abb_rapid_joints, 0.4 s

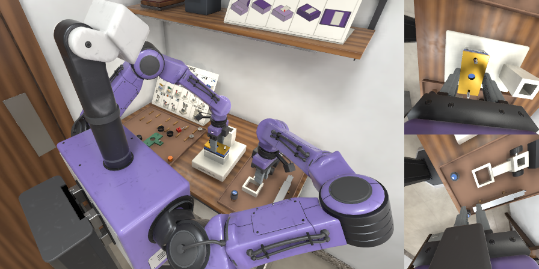R joints 130 43 51 115 -43 -84 -8, 450 -170 172, 0 0 -100, 100 0 0, 22. L joints 142 -12 16 97 12 -51 -43, 502 93 121, -1 0 -100, 98 22 -1, 51. Torso joints 823. Base. Camera -64 -403 812, 53 55 -64, 72 -69 0
T_ROB_R: MoveAbsJ [129.7,42.8,50.9,114.6,-43.1,-84.0,-8.0], vmax, fine, tool0;
T_ROB_R: g_MoveTo 22.3;
T_ROB_L: MoveAbsJ [141.6,-11.5,16.0,96.6,11.6,-51.2,-43.1], vmax, fine, tool0;
T_ROB_L: g_MoveTo 51.3;
Set_torso [823.3];
Set_base [0.0,0.0,0.0];

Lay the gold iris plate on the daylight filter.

T_ROB_L: MoveAbsJ [141.3,-11.6,15.9,96.8,11.5,-50.6,-43.1], vmax, fine, tool0;
T_ROB_L: g_MoveTo 41.3;
Set_base [-0.1,0.0,0.0];
